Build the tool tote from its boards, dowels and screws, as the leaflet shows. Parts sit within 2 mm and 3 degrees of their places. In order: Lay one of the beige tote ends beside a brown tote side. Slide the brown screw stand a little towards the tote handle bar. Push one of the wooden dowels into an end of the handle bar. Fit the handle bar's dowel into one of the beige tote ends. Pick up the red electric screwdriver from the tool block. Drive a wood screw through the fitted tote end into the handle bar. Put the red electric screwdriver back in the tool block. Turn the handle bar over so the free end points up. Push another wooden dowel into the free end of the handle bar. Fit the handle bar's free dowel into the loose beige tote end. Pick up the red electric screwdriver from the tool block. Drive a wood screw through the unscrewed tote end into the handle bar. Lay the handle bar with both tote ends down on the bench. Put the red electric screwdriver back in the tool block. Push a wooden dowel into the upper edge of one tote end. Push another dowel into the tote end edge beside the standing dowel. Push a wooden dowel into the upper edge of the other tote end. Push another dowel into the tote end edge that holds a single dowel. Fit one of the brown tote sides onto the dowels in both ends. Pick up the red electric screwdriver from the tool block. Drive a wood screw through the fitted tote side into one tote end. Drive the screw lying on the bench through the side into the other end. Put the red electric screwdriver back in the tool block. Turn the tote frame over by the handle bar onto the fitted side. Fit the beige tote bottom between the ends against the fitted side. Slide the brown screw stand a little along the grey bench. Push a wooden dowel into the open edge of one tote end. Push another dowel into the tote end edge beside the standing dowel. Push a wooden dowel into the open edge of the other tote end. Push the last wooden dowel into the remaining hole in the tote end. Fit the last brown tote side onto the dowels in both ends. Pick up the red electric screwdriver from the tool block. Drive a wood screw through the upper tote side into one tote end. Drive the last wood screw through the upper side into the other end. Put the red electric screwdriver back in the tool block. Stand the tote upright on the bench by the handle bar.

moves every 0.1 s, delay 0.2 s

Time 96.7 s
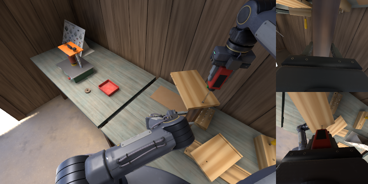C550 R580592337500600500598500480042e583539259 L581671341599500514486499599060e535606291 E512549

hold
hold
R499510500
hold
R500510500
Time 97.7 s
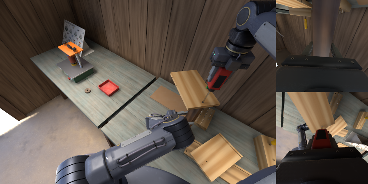C550 R580592337500600500598500480042e583539259 L581671341599500514486499599060e535606291 E512549

hold
R499510500
hold
R500510500
R500510500
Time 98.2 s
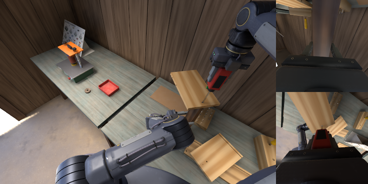C550 R580593337500600500598500481042e583539259 L581671341599500514486499599060e535606291 E512549

hold
hold
R499510500
hold
R500510500
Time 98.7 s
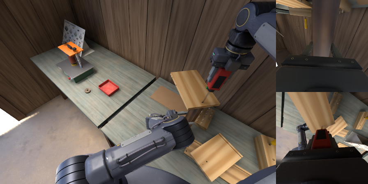C550 R580593337500600500598500481042e583539259 L581671341599500514486499599060e535606291 E512549

R500510500
hold
R499510500
hold
R500511500
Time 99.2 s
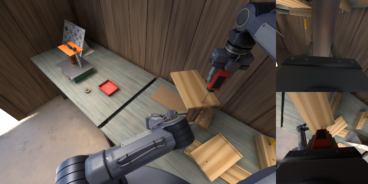C550 R580593337500600500598500481042e583539259 L581671341599500514486499599060e535606291 E512549

hold
R500510500
hold
hold
R499510500
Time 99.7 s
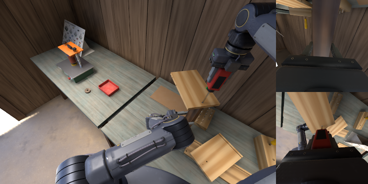C550 R580593337500600500598500481042e583539259 L581671341599500513487499599060e535606291 E512549

R499511500
hold
R500510500
hold
hold
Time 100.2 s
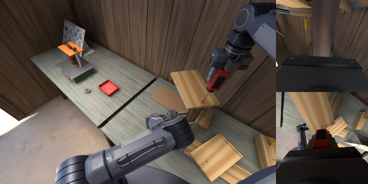C550 R580593337500600500598500481042e583539259 L581671341599500513487499599060e535607291 E512549

hold
R500511500
hold
hold
hold
R500510500
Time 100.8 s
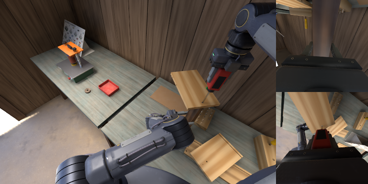C550 R580593337500600500598500481042e583539259 L581671341599500513487499599060e535607291 E512549

hold
hold
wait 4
R499511500
hold
R500510500
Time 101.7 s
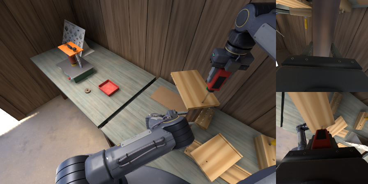C550 R580593337500600500598500481042e583539259 L581671341599500513487499599060e535607291 E512549

hold
hold
hold
R499511500
hold
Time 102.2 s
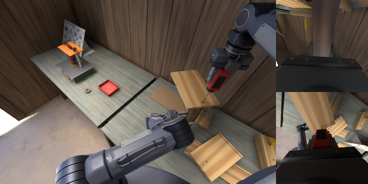C550 R580593337500600500598500481042e583539259 L581671341599500513487499599060e535607291 E512549

hold
R500511500
hold
R500506500
R500495500
R500482500
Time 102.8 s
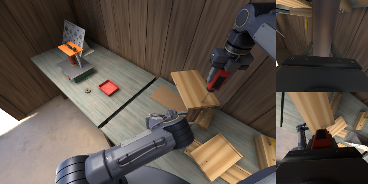C550 R580593337500600500598500481042e583539259 L581671341599500513487499599060e535607291 E512549

R499470499
R503471496
R513482492500501500500
R525495487500502500500
R535506483500502500500
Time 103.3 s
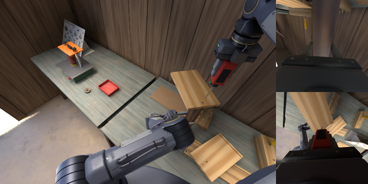C550 R582583336500600501598500479042e582539258 L581671340599500514486499599060e535606290 E512549

R543514479500503500500
R548520477500503500500
R550523476500503499500
R549525477500502499500
R550527477500502499500
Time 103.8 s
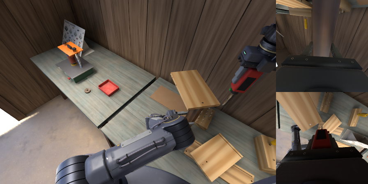C550 R601589328499600501597501475042e586539251 L581671340599500514486499599060e535606290 E512549

R549528477500502500500
R546528478500503500500
R542526480
R538523481500502499500
R531519484
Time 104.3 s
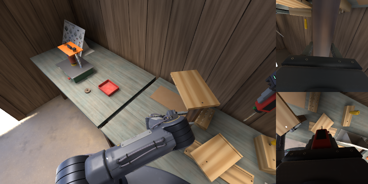C550 R630606315499600501595501470042e590540248 L580671340599500514486499599060e535606290 E512549

R529519486500502499500
R533524484500502500500
R540529481500502500500
R543532479500502500500
R545534479500502499500
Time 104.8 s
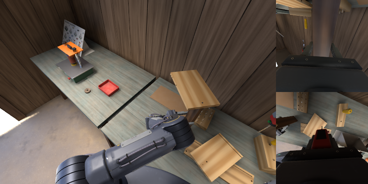C550 R649619307499600500595501467042e596544252 L580671340599500514486499599060e535606290 E512549

R544535479500502499500
R543536480500503499500
R541537480
R538537482500502500500
R534535484500503500500
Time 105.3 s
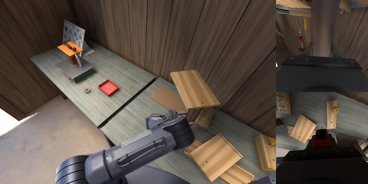C550 R673639296500600500593500463042e610555259 L580671340599500514486499599060e535606290 E512549

R523528489
R511521494
R502513498
hold
R498499500
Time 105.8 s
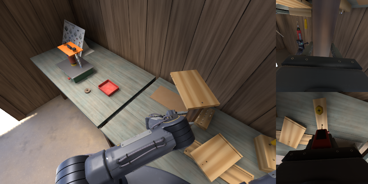C550 R686655290499600500592501461042e619566262 L580671340599500514486499599060e535606290 E512549

hold
hold
R499504500
R499510500
R499513500
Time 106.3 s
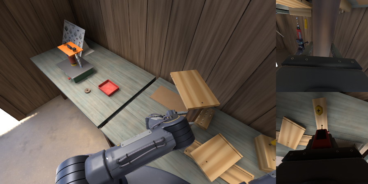C550 R686657290500600500592500461042e619567262 L580671340599500514486499599060e535606290 E512549

R498512499
R498511499
R498510499
R499505499
R499501499
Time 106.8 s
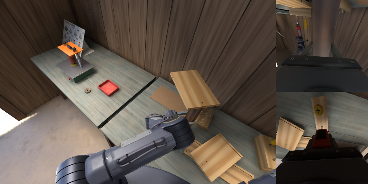C550 R686664290500600500592500461042e621570263 L580671340599500514486499599060e535606290 E512549

hold
hold
R499505499
R499511499
R499515500
R499514500
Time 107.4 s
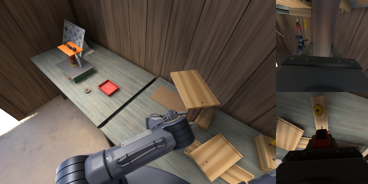C550 R686667290500600500592500461042e622571264 L580671340599500514486499599060e535606290 E512549

R498514499
R499510499501500499500
R499505499
R499501500500500500524
hold
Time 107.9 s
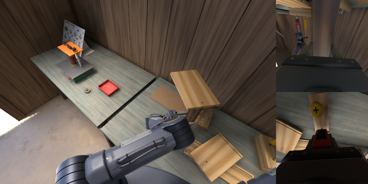C550 R686675290500600501592500461042e624574264 L580671340599500514486499599060e535606290 E512549

hold
hold
hold
hold
hold
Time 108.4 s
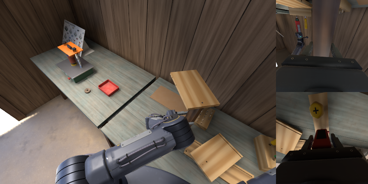C550 R686675290500600500592500461066e624575265 L580671340599500514486499599060e535606290 E512549

hold
R499488499 L499489499
R499476499 L498478500500500500500
R498468499 L496472502493499498500
R498466499 L492477503485498496500
R498466499 L489484505479497495500
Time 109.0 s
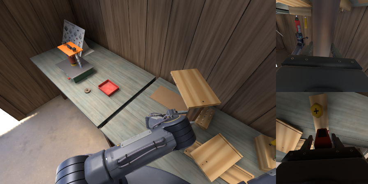C550 R686668290500600500592500461066e621571263 L580666340599501514486502599060e534600289 E512549

R498466499 L487487507477497495500
R492471501 L488489506480498495500
R482479504500499500500 L489489505484498496500
R469488506500497500500 L488488506485498496500
R458493509500496500500 L487486506484498495500
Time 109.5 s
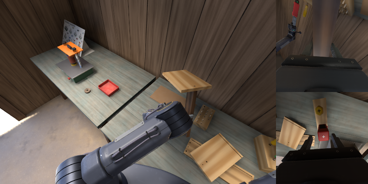C550 R684652291500600501592500461066e616562261 L575659343598500519483542589060e528590296 E512549

R447494512500496500500 L486484507483498495500
R441494514500497500500 L486484507483498495500
R438494514500497500500 L486484507484497495500
R441495513500497500500 L486484506485497495500
R450496511500497501500 L486483507484498495500
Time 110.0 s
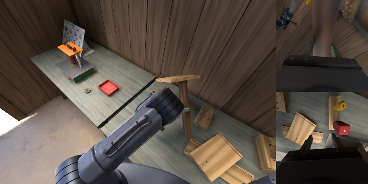C550 R659649297500600501594500467066e602549256 L568653347597500522485572567060e520581302 E512549

R459496509500497501500 L485482507482498495500
R460496509500497500500 L484483508483498495500
R456496510500497500500 L485484507485498495500
R449495512500497500500 L485484507485498494500
R443495513500497501500 L484484508483497493500
